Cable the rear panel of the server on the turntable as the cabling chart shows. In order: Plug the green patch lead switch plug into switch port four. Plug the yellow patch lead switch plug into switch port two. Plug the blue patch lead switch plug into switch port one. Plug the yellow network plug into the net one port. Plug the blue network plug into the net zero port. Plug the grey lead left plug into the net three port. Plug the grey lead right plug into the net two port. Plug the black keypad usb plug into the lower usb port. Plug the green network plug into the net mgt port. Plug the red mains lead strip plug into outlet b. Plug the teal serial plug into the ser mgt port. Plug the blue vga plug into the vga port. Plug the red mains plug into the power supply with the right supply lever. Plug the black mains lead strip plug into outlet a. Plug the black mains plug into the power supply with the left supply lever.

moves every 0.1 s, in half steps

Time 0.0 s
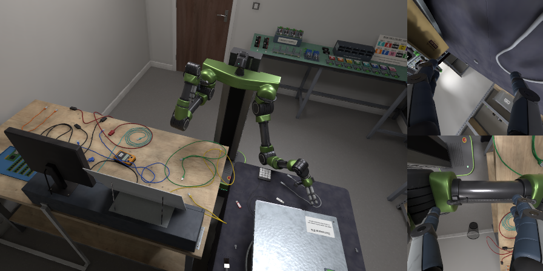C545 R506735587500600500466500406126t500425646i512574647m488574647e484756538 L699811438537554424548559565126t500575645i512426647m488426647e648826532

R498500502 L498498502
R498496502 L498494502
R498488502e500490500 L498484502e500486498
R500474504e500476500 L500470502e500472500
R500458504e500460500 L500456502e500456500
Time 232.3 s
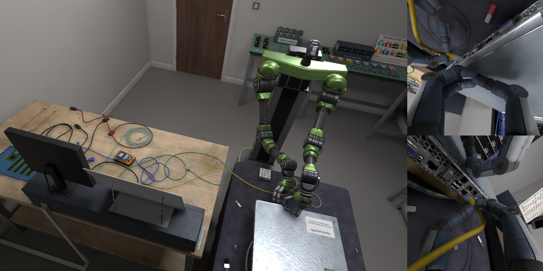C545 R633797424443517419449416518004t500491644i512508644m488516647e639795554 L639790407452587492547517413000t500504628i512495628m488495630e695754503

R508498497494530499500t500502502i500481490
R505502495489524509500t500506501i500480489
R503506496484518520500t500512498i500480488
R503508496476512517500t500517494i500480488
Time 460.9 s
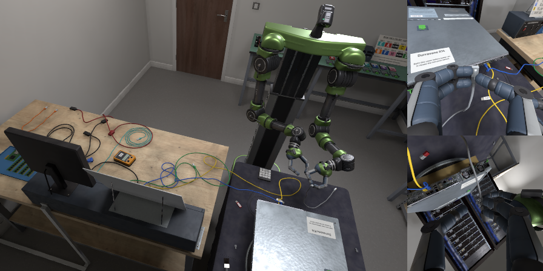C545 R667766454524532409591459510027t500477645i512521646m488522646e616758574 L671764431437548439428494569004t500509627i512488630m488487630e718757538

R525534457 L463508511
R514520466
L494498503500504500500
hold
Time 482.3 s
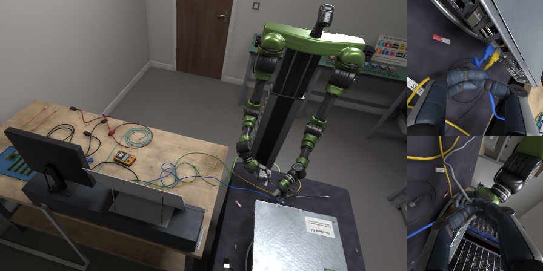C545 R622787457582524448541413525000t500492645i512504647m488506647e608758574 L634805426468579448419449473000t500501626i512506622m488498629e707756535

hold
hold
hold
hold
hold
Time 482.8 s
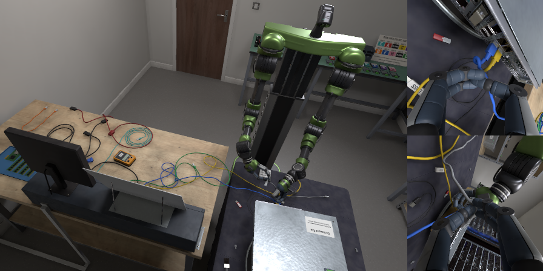C545 R622787457582524448541413525000t500492645i512504647m488506647e608758574 L634806426468579448419449473000t500501626i512506622m488498629e707756535

hold
hold
hold
L502476498
L502446498
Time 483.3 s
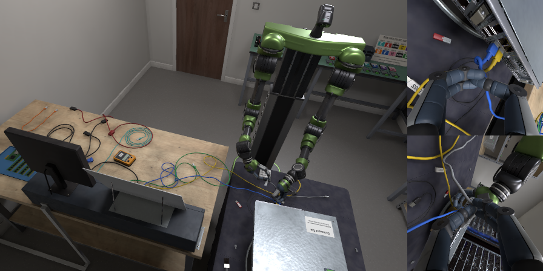C545 R622787457582524448541413525000t500492645i512504647m488506647e608758574 L634806426468579448419449473000t500501626i512505623m488498629e707756535

L502420498
L502404498t500491494i500502500m500508495
L502400500
L502404502i500503499
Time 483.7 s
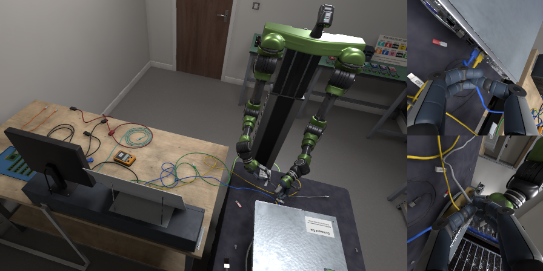C545 R622787457582524448541413525000t500492645i512504647m488506647e608758574 L633795426468579449419449472000t500501627i512503625m488498629e707756536

L502430502m500509495
L502460502t500505503i500493505m500498502
hold
hold
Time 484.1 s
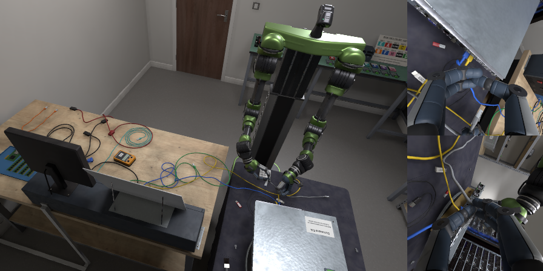C545 R622787457582524448541413525000t500492645i512504647m488506647e608758574 L634784426468580449419449472000t500503628i512502627m488496631e707756535

L500496502
Lt500503501i500493504
Lt500504501
Li500492504
hold
Lt500504501m500500499
hold
Lt500504501i500491505
Lt500504501i500491505
Lm500501500
Lt500504501
Li500490505
Lt500504501
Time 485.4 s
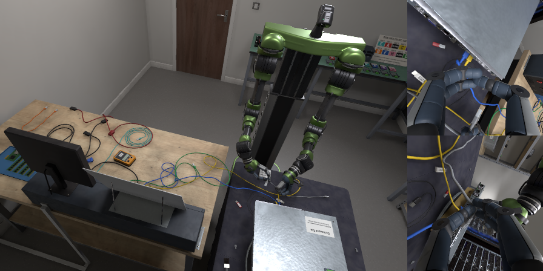C545 R622787457582524448541413525000t500492645i512504647m488506647e608758574 L634784426468580449419449472000t500504627i512502626m488497630e707756535

R502498502500498500500 L504498500497504494500t500505501
R504496501502498500500 L510498497496516482500t500505501
R506494499504496498500 L519498492490530467500i500490505
R510492499506496497500 L526496485486544451500t500501499i500497501m500501499
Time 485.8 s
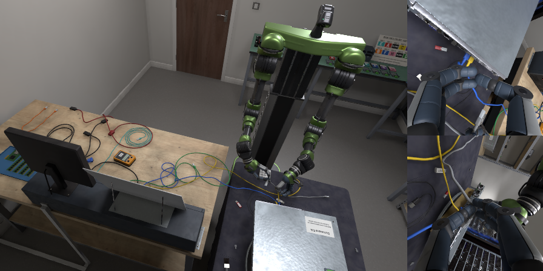C545 R623787457582524449541412525000t500492645i512504647m488506647e608758573 L635784425470581449413455479000t500509628i512493630m488497630e707755534

R512490499505496495500 L534496480482554440500t500494496i500505498m500505497
R512488499505498495500 L537494475480562436500t500488493i500510495m500508495
R512488499505498495500 L541492471480566436500t500489493i500510495m500508495
R514488498505498495500 L538490469478570438500t500495497i500505497m500505497
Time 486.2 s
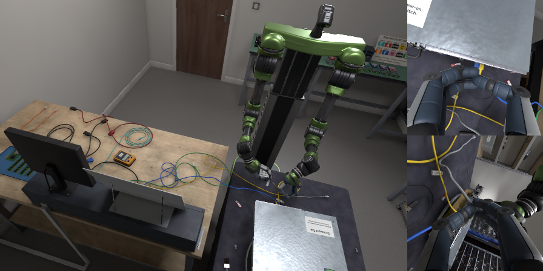C545 R624785457584523451538410523000t500492645i512504647m488506647e608758572 L640784421482583448402486511000t500503624i512498628m488499629e704753526

R514488498503500496500 L538488465479572440500t500500501i500501500m500501499
R514490498503500496500 L536488463479574442500t500504503i500497502m500498501
R514490498501502496500 L534486462479574444500i500497502m500498501
R514490496501502496500 L529486460481576448500
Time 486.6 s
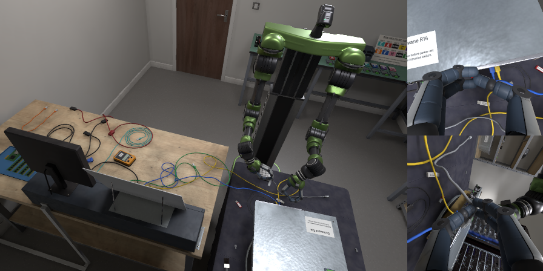C545 R627784456584522451536409521000t500492645i512504647m488506647e608758571 L646782415487581443415520548000t500506626i512496630m488497630e702749517

R514490496500502496500 L525488461482578450500
R513490494500502496500 L521488461484580452500
R515492494498502496500 L517490462484582454500t500497498i500503498m500503498
R515494492498504498500 L514492464484582456500t500493495i500507496m500506496
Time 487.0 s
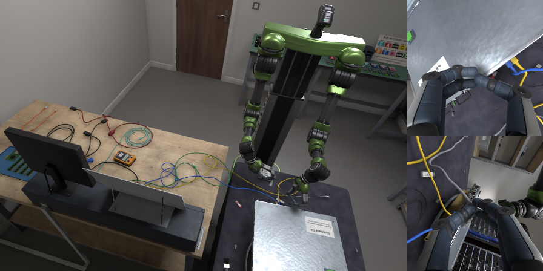C545 R629782455584521450534408520000t500492645i512504647m488506647e608758571 L650781409484580442451545575000t500506627i512495630m488497630e699744508

R515496490 L508494469487584457500t500491493i500509495m500508495
R515498490498504500500 L505498473487584457500t500496498i500505498m500504498
R517498488 L503500477487584457500t500501501i500500501m500500501
R516500486496502500500 L500504482489584457500t500504503i500498502m500498502
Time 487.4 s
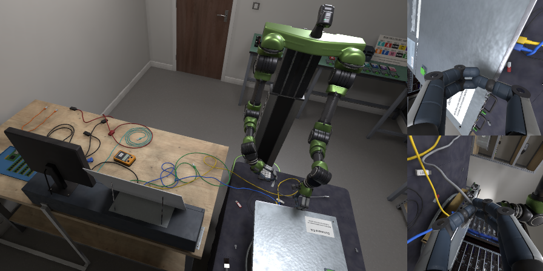C545 R631782453583520448535408521000t500492645i512504647m488506647e608758570 L651780404476580445499557582000t500505625i512498629m488499629e696738500

R516502484 L500506486491584457500i500498501m500498501
R516504482496500502500 L499510490491586457500m500499500
R518504482497500504500 L499512494493586457500t500501501
R518506482497498504500 L502514498494586454500t500499500i500501499m500501499
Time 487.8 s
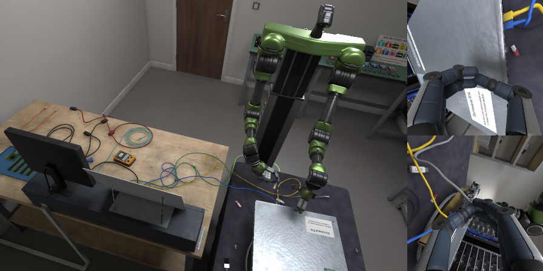C545 R633783450583520448535409522000t500492645i512504647m488506647e608758569 L650782401471583453548556568000t500507627i512496630m488497630e692733495

R518508482497498504500 L506514499494584452500t500494496i500505497m500505497
R518510482497498504500 L508516503496582450500t500490493i500509495m500508495
R520510479497496506500 L511514505498582448500t500493495i500507496m500506496
R520510479497496506500 L513510504499580446500t500498499i500502499m500502499
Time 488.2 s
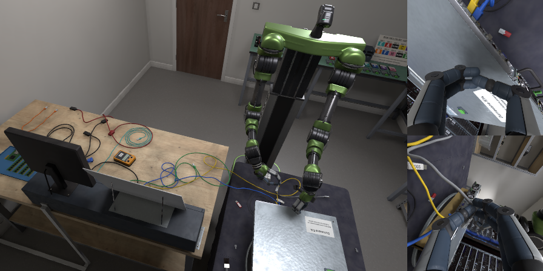C545 R636784447583521449537411524000t500492645i512504647m488506647e608757566 L651785401474589463585539535000t500504625i512499629m488499629e688730494

R518510480497496508500 L515510506501580443500t500503502i500498501m500499501
R516512480499496508500 L515506504501578443500t500503502i500498501m500498501
R513516474499496506500 L515504504502570447500
R507526461499496504500 L513502504501552460500
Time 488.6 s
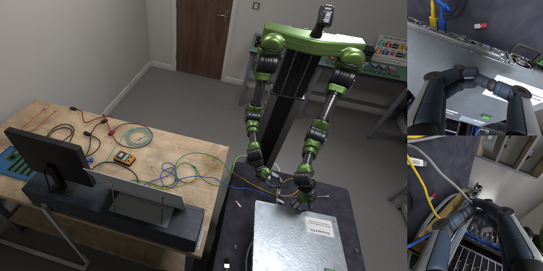C545 R639787443584524450540412526000t500492645i512504647m488506647e608756562 L654787402488595473599511495000t500506627i512497630m488497630e684729494

R502532453 L513502504501532472500
R498532450 L508500503m500501500
R495528460500500502500 L504504501t500500501
R497518476 L502514502500502498500i500501500
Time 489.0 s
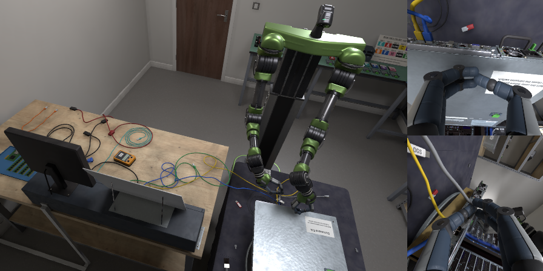C545 R639792436584524451541413527000t500492645i512504647m488506647e608754554 L655787402496597474598499481000t500507627i512497630m488497630e683729495

L500524504500502500500
L500530504
L502528504
Lt500499500
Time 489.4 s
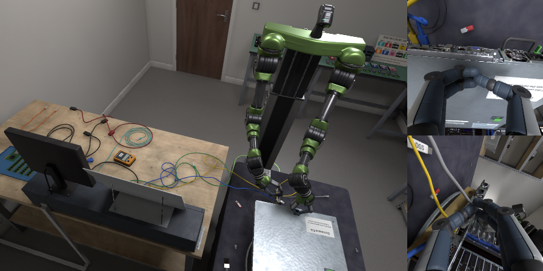C545 R638793434584524451541413527000t500492645i512504647m488506647e607754552 L655791402496597474598499481000t500506627i512498629m488497630e683728495

hold
hold
hold
hold
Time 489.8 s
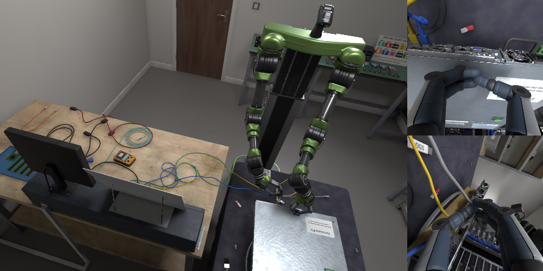C545 R638793434584524451541413527000t500492645i512504647m488506647e607754552 L655791402496597474598499481000t500506627i512499627m488497630e683728494

Lt500500501
Lt500496498i500501501m500503498
Lt500491495i500504499m500506495
R502500498 Lt500488493i500506498m500508494
hold
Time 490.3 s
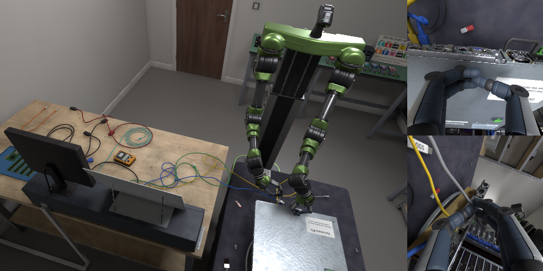C545 R638793434584524451541413527000t500492645i512504647m488506647e607754552 L655791402496597474598499481000t500502626i512500626m488499629e683728494

hold
Lt500492495i500505499m500507496
Lt500493496m500506496
hold
Li500504500
Lt500496498i500502501m500503498
Lt500499500i500499503m500501500
Lt500503502i500496504m500498501
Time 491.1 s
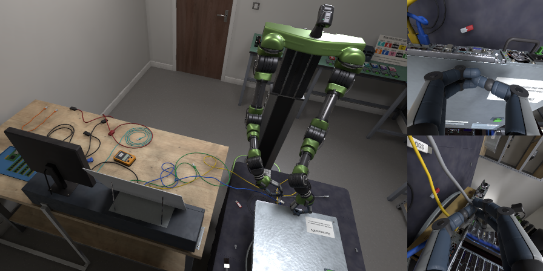C545 R639793434584525451541413527000t500492645i512504647m488506647e607754551 L655791402496597474598499481000t500503627i512499626m488498630e683728494

L502510504
R500500498496496499500 Lt500498498i500500502m500502498
R497502494489484495500 L502514504t500492495i500504500m500507495
R495502489481474492500 L504514503t500490493i500506498m500509494
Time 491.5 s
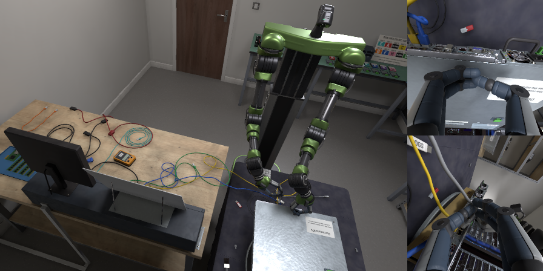C545 R639793434586522454539413531000t500492645i512504647m488506647e607753550 L655791402496597474598499480000t500503626i512499626m488498629e683728494

R492504485477466491500 Li500505499
R492502483472464489500 Lt500491495
R492502483473466491500 Li500505500
R494502483473466491500
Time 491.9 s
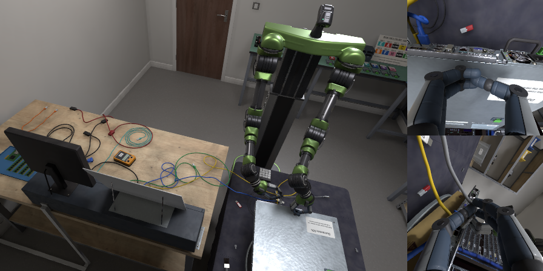C545 R637794431594512469526417549000t500492645i512504647m488506647e604749541 L655792402496597474598499481000t500501625i512500625m488499629e683728494

R494502483475468491500 Lt500492496m500506496
R494502485477470491500 Lt500493497i500504501m500506497
R496500486481474492500 Lt500494497i500503501m500505497
R497502488483478494500 Lt500496498i500502502m500504497
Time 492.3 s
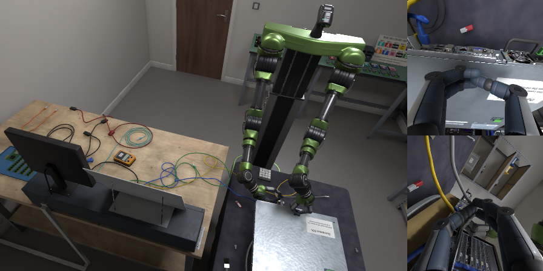C545 R637794429599504484513423562000t500492645i512504647m488506647e600741527 L655791402496597474598499481000t500501626i512500625m488498630e683728494

R497498490485482496500 Lm500504497
R497496494488486498500
hold
hold
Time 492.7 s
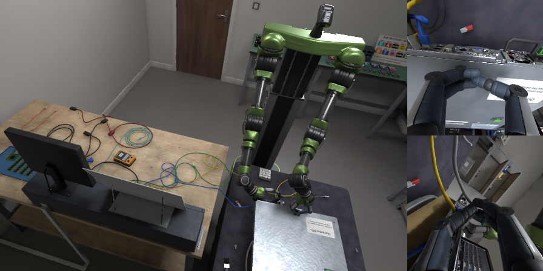C545 R636794429600501491507427567000t500493645i512504647m488506647e596728513 L655791402496597474598499480000t500502626i512500626m488498630e683728494

hold
hold
hold
hold
hold
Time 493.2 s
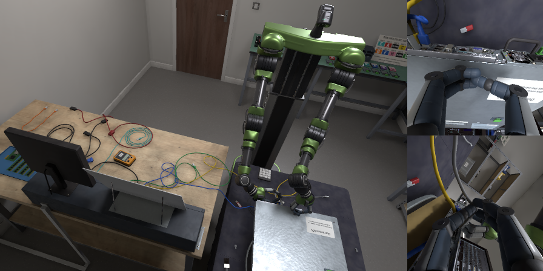C545 R636794429600501491507427568000t500493645i512504647m488506647e596726511 L655791402496597474598499481000t500502626i512500626m488498630e683728494

hold
L504514503
R504496498502502502500e507526523
R504496503506506501500
R508494513508512503500
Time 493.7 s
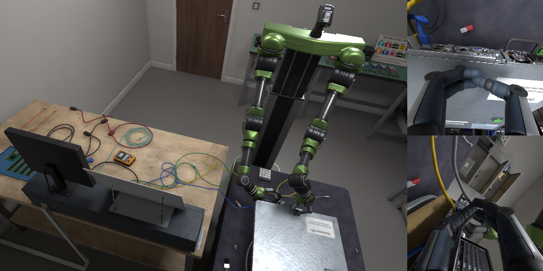C545 R636794429600502491507426567000t500493645i512504647m488506647e596730515 L655791402496597474598499481000t500502626i512500626m488498630e683728494

R508494519511516505500
R510494519513520506500
R510494517517524506500 Lt500495497
R508494513519528506500
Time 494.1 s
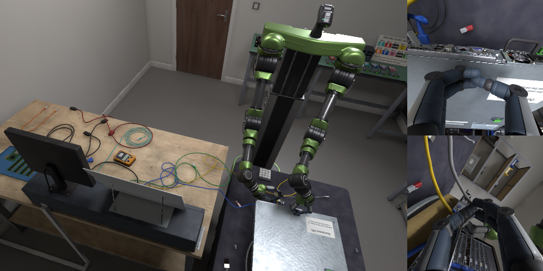C545 R637794431598506482516422561000t500492645i512504647m488506647e601743530 L655791402496597474598499481000t500502626i512500626m488498630e683728494

R507494511521528507500 Lm500505497
R507494509521530507500 Li500503501
R507494509521530507500
R507494509521530507500
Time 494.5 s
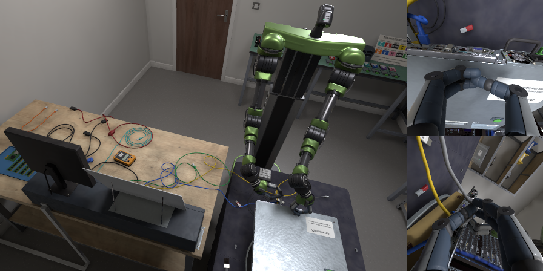C545 R638793432594512469527417550000t500493645i512504647m488506647e604750542 L655791402496597474598499481000t500502626i512500626m488498630e683728494

R507494507521530507500 Lt500494497
R507494507523530507500
R507494507521528507500
R505496505517522506500 Lt500495497
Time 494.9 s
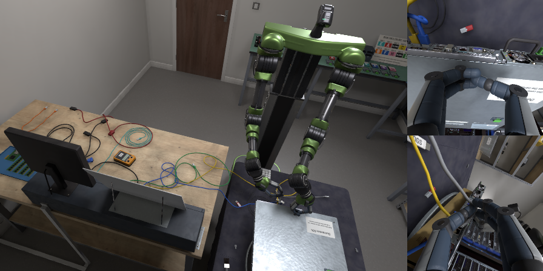C545 R638792433587521455538413532000t500493645i512504647m488506647e607753549 L655791402496597474598499481000t500502626i512500626m488498630e683728494

hold
hold
hold
hold
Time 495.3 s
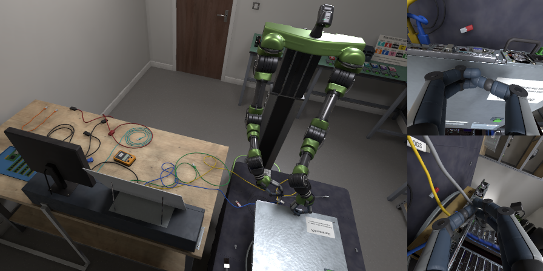C545 R639792433584525451541413526000t500492645i512504647m488506647e607754551 L656791402496597474598499481000t500502626i512500626m488498630e683728494

hold
Lt500494497
L504512503
L504506503
L504498503t500495497
L504490503t500495498i500502501m500504497
L500486504498502500500t500496498i500502501
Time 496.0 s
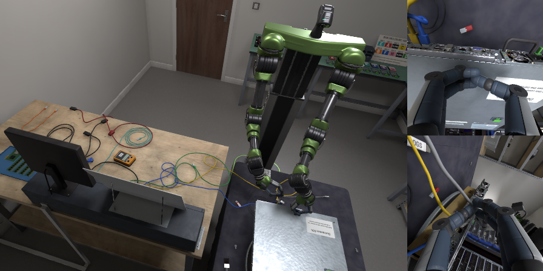C545 R639792433584525451541413526000t500492645i512504647m488506647e607754551 L656791402496597475598499480000t500502627i512499628m488498630e683728495

L493484507494512503500t500497499i500501501m500503498
L483486512489524505500t500498500m500502499
L476488517485532508500t500499500i500501500m500501499
L474492519483538508500t500500501i500500501m500500499
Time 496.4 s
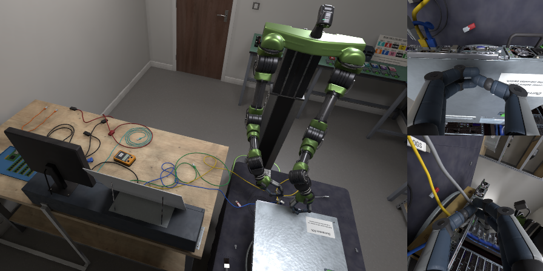C545 R639792433584525451541413526000t500492645i512504647m488506647e608754551 L653789403490595470595500469000t500503628i512498629m488497631e685733499

L472494520481540508500t500501501i500499501
L472494518481540508500m500500499
L470494518481540508500t500502501i500498501
L472496516481538508500m500499500
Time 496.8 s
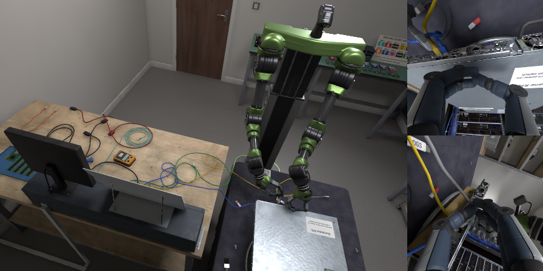C545 R639792433584525451541413526000t500492645i512504647m488506647e608754551 L648788405479591464586500449000t500504629i512497630m488496631e689741508

L479506513487528506500
L489516509t500502500
L497520504m500501499
L500520502t500501500
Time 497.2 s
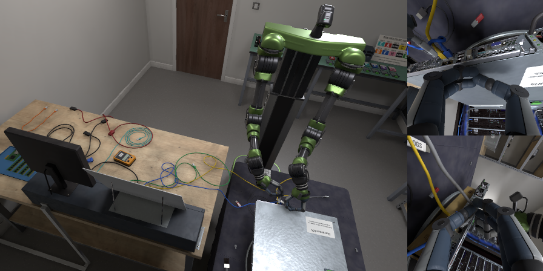C545 R639792433584525451541413526000t500492645i512504647m488506647e608754551 L646790406474589462581499441000t500505629i512497630m488496631e691744512

L502518502
L502522502i500499501m500502499
L502524502500500500500t500500499
L504526501
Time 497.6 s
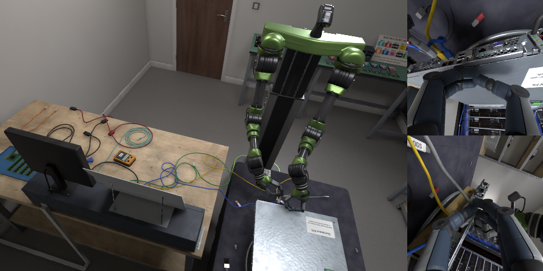C545 R639792434584525451541413526000t500492645i512504647m488506647e607753551 L645791406473589462581499441000t500505627i512498626m488497630e691744512

L504526501
Lt500500501
Li500497504
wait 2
R500498496504494514500 L504520501t500501501
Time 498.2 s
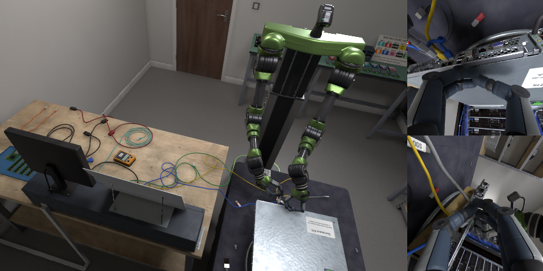C545 R639792434584525451541413526000t500492645i512504647m488506647e607753551 L645791406473589462581499441000t500504627i512498625m488497630e691744511

R497498494507490527500 L504516501
R497496490511486537500 Li500497505
R497496490513484539500
R497496490513484539500
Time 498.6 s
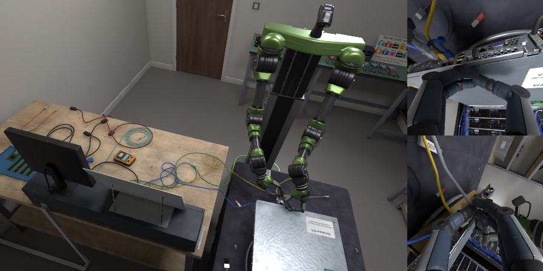C545 R638792433581540458553419526000t500492645i512504647m488506647e608752547 L645791406474589462581499441000t500505627i512498626m488497630e691744511

R495496493513484537500
R497496492512486535500
R497496492512488533500 Lt500502501
R497498494512490529500
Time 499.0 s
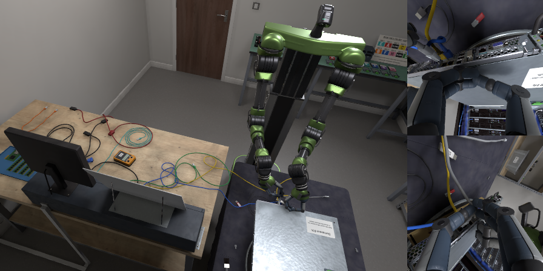C545 R637792432575557467566429525000t500492645i512504647m488506647e609750541 L645791406474589462581499441000t500505627i512498626m488497630e691744511

R499498494509490525500
R500500496507490521500 Li500496505
R500498496506492517500
hold
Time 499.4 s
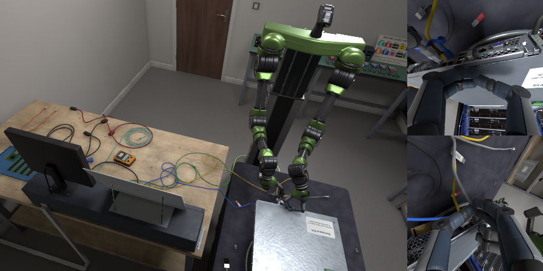C545 R637792431569568474573436526000t500492645i512504647m488506647e611747537 L645791406474589462581499441000t500505626i512498625m488497630e691744511

hold
hold
hold
R500502496498500500500
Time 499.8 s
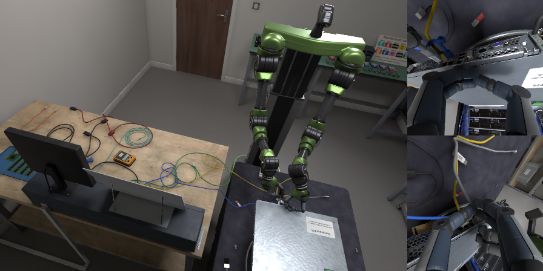C545 R637792431567570475574438526000t500492645i512504647m488506647e611747536 L645791406474589462581499441000t500505626i512498625m488497630e691744511

R499502492
R499504490498502500500
R501504490498502500500 Lt500502501
R501504492
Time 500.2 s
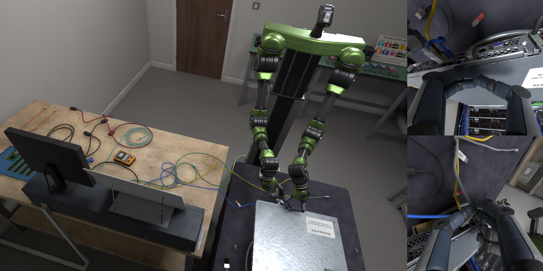C545 R636793430567569474574438526000t500492645i512504647m488506647e611747535 L645791406474589462581499441000t500505627i512498625m488497630e691744511

R501502494
hold
R500500498
hold
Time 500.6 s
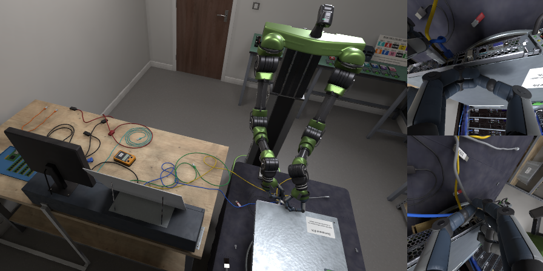C545 R636793429567569474574438526000t500492645i512504647m488506647e611746535 L645791406474589462581499441000t500506627i512498625m488497630e691744511

hold
hold
hold
R498502498498500500500
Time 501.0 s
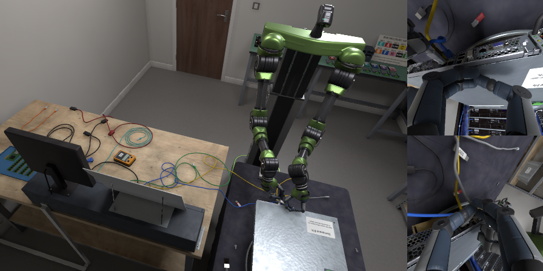C545 R636793429567569473574438526000t500492645i512504647m488506647e611746535 L645791406474589462581499441000t500506627i512498625m488497630e691744511

R496502499
R496502497498500502500
R499502494
R501502494
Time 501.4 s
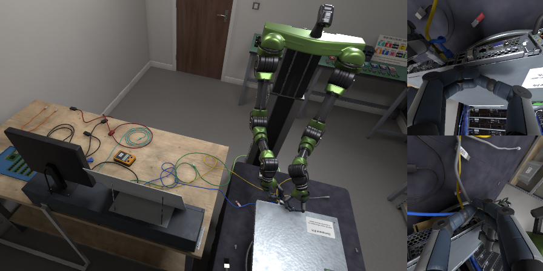C545 R636793428567569473575439527000t500492645i512504647m488506647e611746534 L645791406474589462581499441000t500506627i512498625m488497630e691744511

R503502494498500500500
hold
hold
hold
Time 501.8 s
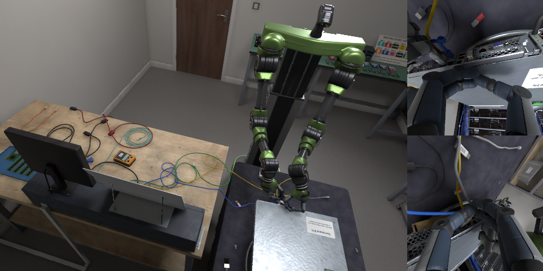C545 R636794428567569472575439527000t500492645i512504647m488506647e611746534 L645791406474589462581499441000t500506627i512498625m488497630e691744511

hold
R502498500
R502494500
R506492497500500504500
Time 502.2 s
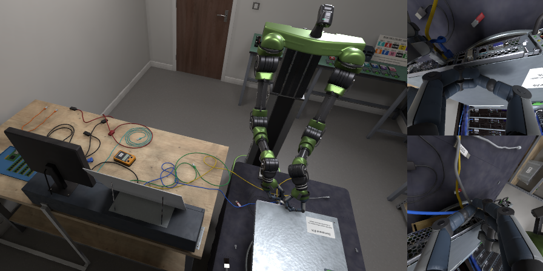C545 R636793428567569472575439527000t500492645i512504647m488506647e611746534 L645791406474589462581499441000t500506627i512498625m488497630e691744511

R508492497501500508500 Lt500500501
R510498499492500517500
R508506501483500524500
R504512503475500529500 Lt500501501
